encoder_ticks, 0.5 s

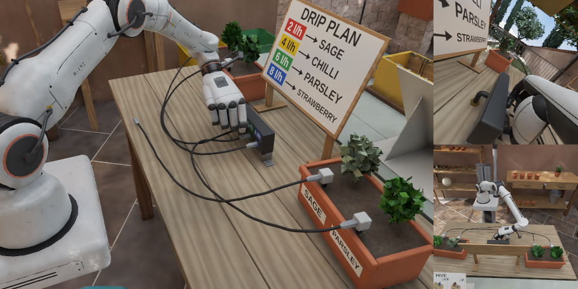R joints -40 62 63 -74 113 110, 619 258 41, 8 -24 -97, -7 -97 23, 6, tips 23 47 154, 26 86 157, 9 61 98, -14 59 85, -31 56 78. Torso joints 518. Base. Camera 210 -583 683, 30 75 -59, 93 -38 0
1587,2748,2765,1204,3331,3299,6,23,47,154,26,86,157,9,61,98,-14,59,85,-31,56,78,518,0,0,2048

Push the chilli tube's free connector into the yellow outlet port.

1549,2762,2796,1120,3382,3287,6,25,47,154,25,87,156,9,62,105,-14,59,92,-30,56,85,518,0,0,2048
